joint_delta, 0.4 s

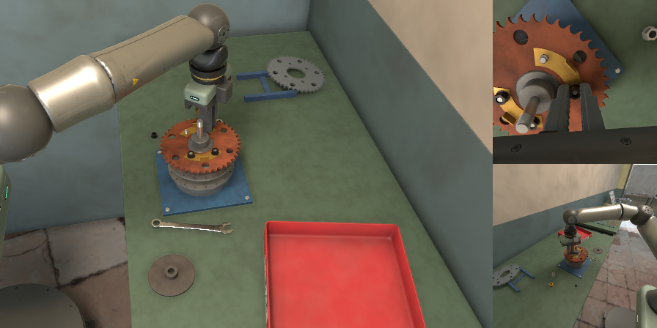R joints 38 54 79 84 -52 85 -103, 600 55 124, 0 0 -100, 59 81 0, 11. Torso joints 426. Camera 487 -669 777, 18 66 -73, 97 -22 4

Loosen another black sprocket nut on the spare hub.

R501499500500501500497515
